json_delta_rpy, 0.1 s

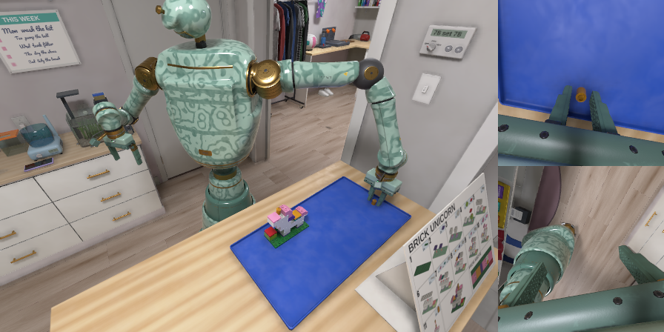R 241 -336 148, -3 0 -100, 0 -100 0, 110. L 68 678 27, 1 1 -100, -60 -80 -1, 28. Base. Camera 826 426 686, -76 -27 -60, -32 95 -3

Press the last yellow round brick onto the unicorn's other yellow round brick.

{"left": {"position": {"x": -0.2, "y": 0.1, "z": -0.4}}}
